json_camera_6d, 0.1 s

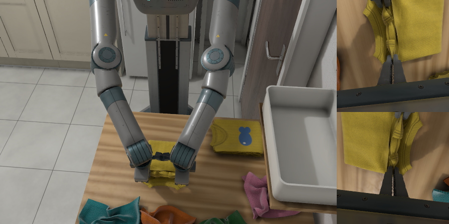R -83 241 1344, 4 43 90, -8 90 -42, 4. L 54 249 1335, 3 42 91, 8 -90 42, 4. Base. Camera 1184, -1 -68 -74
{"right": {"position": [-0.083, 0.241, 1.344], "rotation": [0.996, 0.056, -0.071, -0.081, 0.903, -0.422], "gripper": 0.004}, "left": {"position": [0.054, 0.249, 1.335], "rotation": [-0.996, -0.062, 0.059, 0.081, -0.904, 0.420], "gripper": 0.004}, "base": [0.000, 0.000, 0.000]}

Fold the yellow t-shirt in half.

{"right": {"position": [-0.083, 0.243, 1.344], "rotation": [0.996, 0.058, -0.068, -0.082, 0.901, -0.426], "gripper": 0.003}, "left": {"position": [0.055, 0.250, 1.335], "rotation": [-0.996, -0.059, 0.064, 0.081, -0.903, 0.423], "gripper": 0.002}, "base": [0.000, 0.000, 0.000]}
